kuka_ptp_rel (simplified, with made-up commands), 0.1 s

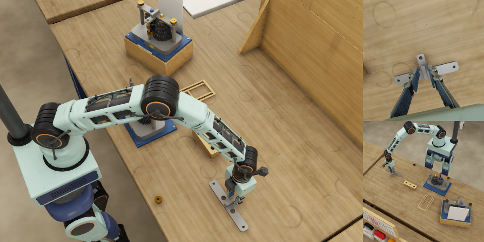R joints 33 58 -5 81 6 42 -41, 493 -342 46, -1 1 -100, 0 -100 -1, 29. Torso joints 452. Base. Camera 46 -723 1301, 29 50 -81, 87 -50 0

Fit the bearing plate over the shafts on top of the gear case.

PTP_REL {A1 0.01, A2 0.28, A3 0.03, A4 -0.08, A5 0.01, A6 -0.21, A7 0.00}
